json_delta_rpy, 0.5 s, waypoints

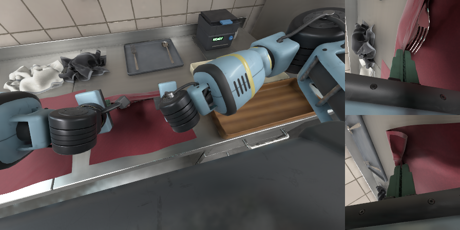R 501 -65 33, 78 3 -62, -62 0 -79, 2. L 504 136 47, 79 1 -61, -61 -1 -79, 2. Base. Head -14 57. Camera 192 -17 387, 52 -13 -84, -25 -97 0

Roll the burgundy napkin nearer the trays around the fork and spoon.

{"right": {"position": {"x": -10.5, "y": -0.5, "z": -4.0}, "rotation": {"roll": -0.2, "pitch": 1.1, "yaw": 0.0}}, "left": {"position": {"x": -12.0, "y": 0.1, "z": -4.3}, "rotation": {"roll": 0.1, "pitch": 0.0, "yaw": 0.0}}, "base": {"forward": 0.1, "left": 0.1, "turn_left": 0.0}}
